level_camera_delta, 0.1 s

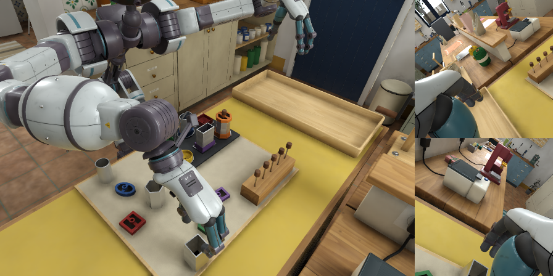R 5 524 322, 0 100 1, 68 1 -74, 57, tips 21 19 153, 29 97 154, 6 97 154. L 292 354 953, 0 100 0, -62 0 78, 119, tips 21 14 152, 30 -130 154, 6 -130 154. Camera 651, 3 64 76, 100 -4 0

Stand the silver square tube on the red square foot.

R498516491499501500500t500499500i500500500m500501500 L499502501500500500500
